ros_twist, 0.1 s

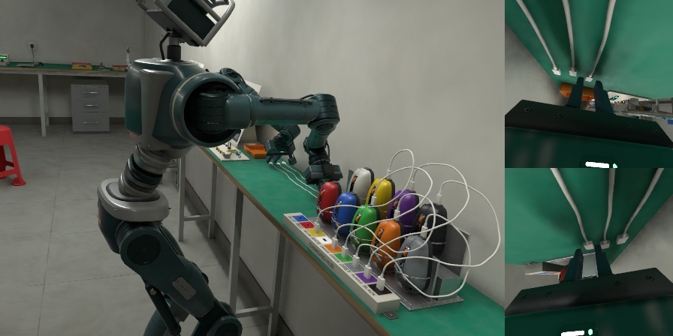R 486 -182 823, -10 -70 -70, 99 -13 -1, 23. L 547 299 823, 9 70 -71, -99 12 -1, 21. Base. Camera -367 -1222 1307, 46 84 -28, 89 -46 7

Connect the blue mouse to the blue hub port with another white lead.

right_twist: {linear: {x: -0.001, y: -0.005, z: -0.024}, angular: {x: 0.00, y: 0.00, z: 0.00}}
right_gripper: {position: 0.023}
left_twist: {linear: {x: -0.003, y: 0.007, z: -0.025}, angular: {x: 0.00, y: 0.00, z: 0.00}}
left_gripper: {position: 0.021}
cmd_vel: {linear: {x: 0.000, y: 0.000}, angular: {z: 0.00}}
